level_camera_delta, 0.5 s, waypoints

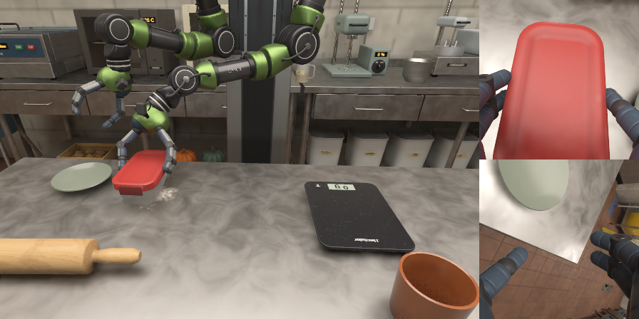R -397 253 734, -52 74 -42, -58 -67 -46, 65, tips 0 -42 146, 12 40 146, -12 40 146. L -226 323 587, -5 73 -68, -100 1 8, 91, tips 0 53 145, 12 -56 146, -12 -56 146. Camera 387, 0 46 89, 100 0 0

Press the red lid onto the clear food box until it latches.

R498501499500500500501t500500500i500500500m500500500 L502500500501500499503t500503500i500498500m500498500
